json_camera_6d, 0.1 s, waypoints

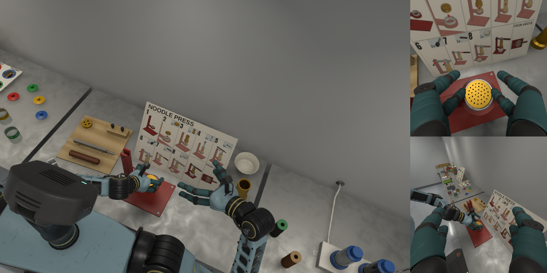R -15 125 896, -66 -43 61, 75 -43 50, 112, tips 19 -66 131, 19 66 131, -19 66 131, -19 -66 131. L -215 164 1224, 33 -4 94, 78 57 -25, 62, tips 19 39 131, 19 -39 131, -19 -30 132, -19 30 132. Base. Camera 1281, 13 -55 -82
{"right": {"position": [-0.015, 0.125, 0.896], "rotation": [-0.046, -0.794, -0.607, 0.750, -0.429, 0.504], "gripper": 0.112, "thumb": [0.019, -0.066, 0.131], "index": [0.019, 0.066, 0.131], "middle": [-0.019, 0.066, 0.131], "ring": [-0.019, -0.066, 0.131]}, "left": {"position": [-0.215, 0.164, 1.224], "rotation": [0.531, -0.818, -0.221, 0.780, 0.574, -0.250], "gripper": 0.062, "thumb": [0.019, 0.039, 0.131], "index": [0.019, -0.039, 0.131], "middle": [-0.019, -0.030, 0.132], "ring": [-0.019, 0.030, 0.132]}, "base": [0.000, 0.000, 0.000]}

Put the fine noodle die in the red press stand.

{"right": {"position": [-0.015, 0.125, 0.896], "rotation": [-0.047, -0.793, -0.607, 0.750, -0.430, 0.503], "gripper": 0.112, "thumb": [0.019, -0.066, 0.131], "index": [0.019, 0.066, 0.131], "middle": [-0.019, 0.066, 0.131], "ring": [-0.019, -0.066, 0.131]}, "left": {"position": [-0.215, 0.166, 1.227], "rotation": [0.532, -0.819, -0.214, 0.779, 0.573, -0.254], "gripper": 0.061, "thumb": [0.019, 0.039, 0.131], "index": [0.019, -0.039, 0.131], "middle": [-0.019, -0.014, 0.128], "ring": [-0.019, 0.013, 0.128]}, "base": [0.000, 0.000, -0.001]}
